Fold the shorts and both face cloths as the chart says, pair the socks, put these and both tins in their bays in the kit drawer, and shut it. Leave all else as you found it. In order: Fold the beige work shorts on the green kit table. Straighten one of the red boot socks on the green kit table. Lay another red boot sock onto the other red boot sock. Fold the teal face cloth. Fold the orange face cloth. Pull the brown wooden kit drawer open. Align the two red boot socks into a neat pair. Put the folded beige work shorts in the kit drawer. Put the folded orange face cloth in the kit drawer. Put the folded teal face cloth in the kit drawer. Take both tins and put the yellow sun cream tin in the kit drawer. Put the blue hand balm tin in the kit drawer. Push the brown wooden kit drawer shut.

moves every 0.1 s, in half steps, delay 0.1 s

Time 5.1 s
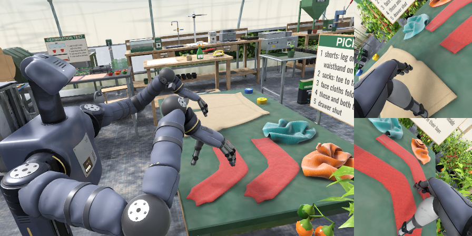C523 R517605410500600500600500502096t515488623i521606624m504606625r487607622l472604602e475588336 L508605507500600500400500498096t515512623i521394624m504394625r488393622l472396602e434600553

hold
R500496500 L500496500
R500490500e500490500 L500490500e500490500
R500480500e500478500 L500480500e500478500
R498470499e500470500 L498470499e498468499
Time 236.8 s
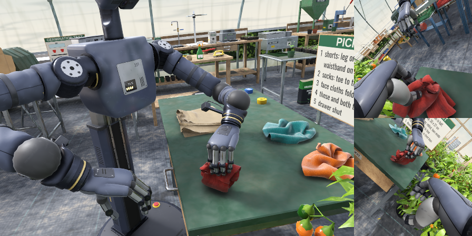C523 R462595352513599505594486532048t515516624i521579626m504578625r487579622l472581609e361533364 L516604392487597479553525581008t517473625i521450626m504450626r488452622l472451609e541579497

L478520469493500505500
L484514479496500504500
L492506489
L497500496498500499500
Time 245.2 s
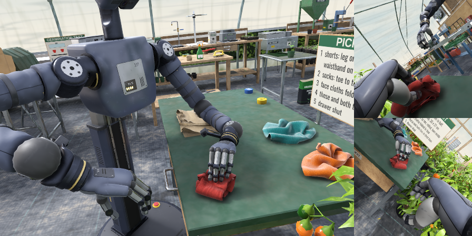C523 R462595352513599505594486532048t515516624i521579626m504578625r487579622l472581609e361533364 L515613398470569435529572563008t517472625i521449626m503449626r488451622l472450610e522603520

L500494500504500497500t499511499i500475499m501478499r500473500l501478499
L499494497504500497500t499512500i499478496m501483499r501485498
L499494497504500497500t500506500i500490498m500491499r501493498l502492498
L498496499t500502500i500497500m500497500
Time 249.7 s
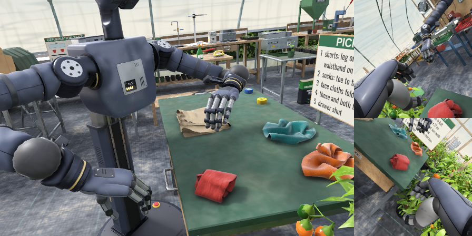C523 R462595352513599505594486532048t515516624i521579626m504578625r487579622l472581609e361533364 L518571406472581448541559570046t515484624i521423625m504423625r487422622l472420609e551569521

L506420501460486527500e504490538
L522422504462478528500e501492538
L537426507464470527500e500490540
L553436511470462528500e499488542
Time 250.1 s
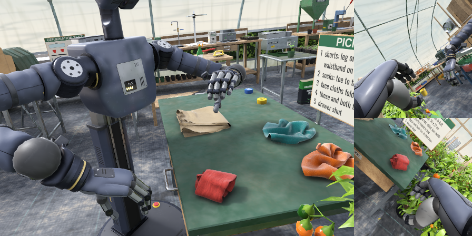C523 R462595352513599505594486532048t515516624i521579626m504578625r487579622l472581609e361533364 L521553406467555423519583552046t515484624i521423625m504423625r487422622l472420609e552566529

L568450516478456527500e499488542
L580468520487452527500e497488541
L589484522496448527500e498486535
L593496524504446527500e499486529
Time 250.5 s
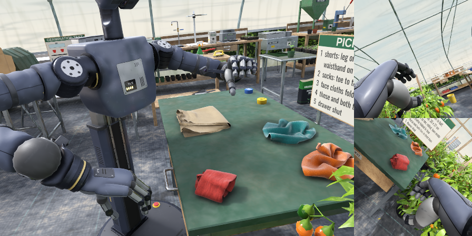C523 R462595352513599505594486532048t515516624i521579626m504578625r487579622l472581609e361533364 L537543409487538409485590540046t515484624i521423625m504423625r487422622l472420609e551563539

L591512528512446526500e500484522
L584530533521450524500e499484520
L572548540530454524500e499486520
L556562548538458523500e500486518
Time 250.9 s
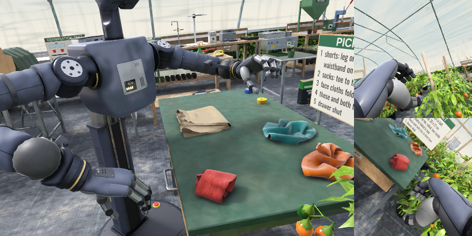C523 R462595352513599505594486532048t515516624i521579626m504578625r487579622l472581609e361533364 L557548416514549414453580538046t515484624i521423625m504423625r487422622l472420609e551560544

L543572557545464522500e499486520
L527576563548472520500e498486517
L512574564551478519500e500486513
L498570566549482518500e500488509
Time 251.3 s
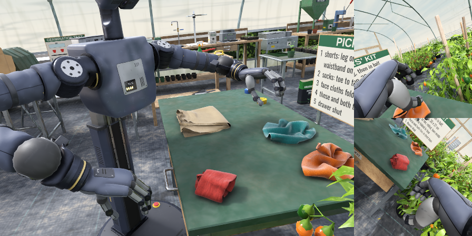C523 R462595352513599505594486532048t515516624i521579626m504578625r487579622l472581609e361533364 L566565430523577441432556547046t515484624i521423625m504423625r487422622l472420609e551557549

L491564567547488517500e498490513
L486556564546494516500e499490511
L481546560541496516500e500490509
L480538553536498513500e500492504
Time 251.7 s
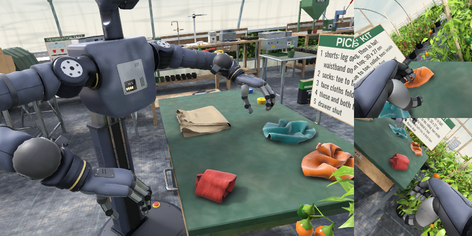C523 R462595352513599505594486532048t515516624i521579626m504578625r487579622l472581609e361533364 L563579446515595473422528556046t515484624i521423625m504423625r487422622l472420609e550554551

L482528545529500510500e499494506
L485520535523500507500e501496503
L490512524515500505500e500498500
L494506513507502504500
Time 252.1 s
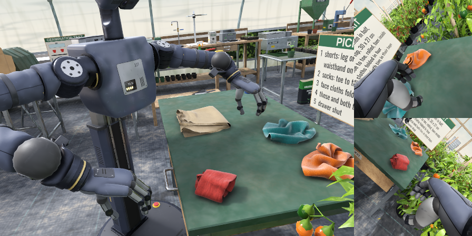C523 R462595352513599505594486532048t515516624i521579626m504578625r487579622l472581609e361533364 L559585455508599493420511559046t515484624i521423625m504423625r487422622l472420609e550553553

hold
hold
R502500501
R508496506500506500500
R519490512499512502500
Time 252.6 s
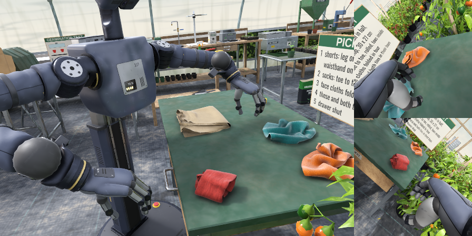C523 R462595352513599505594486532048t515516624i521579626m504578625r487579622l472581609e361533364 L558586457507600494421509560046t515484624i521423625m504423625r487422622l472420609e550553553

R530482520499520502500
R541478530499526502500
R548478533499530502500
R554480536501532503500
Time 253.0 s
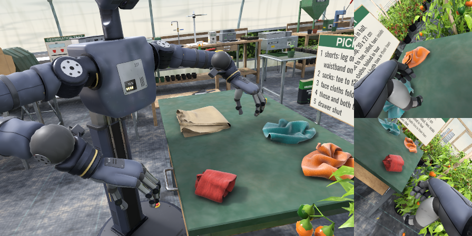C523 R468592356512599502597488519048t515516624i521579626m504578625r487579622l472581609e363534363 L558586457507600494421509560046t515484624i521423625m504423625r487422622l472420609e550553553

R555482537501534503500
R555486537499534502500
R557488538499534502500
R557488538499536502500
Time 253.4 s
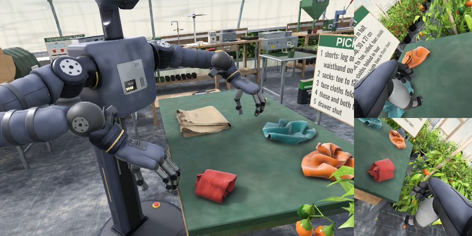C523 R480588365510599500599490495048t515516624i521579626m504578625r487579622l472581609e371545359 L558586457507600494421509560046t515484624i521423625m504423625r487422622l472420609e550553553

R558490540500536500500
R558492540500534500500
R556494539500532500500
R551496537499528502500
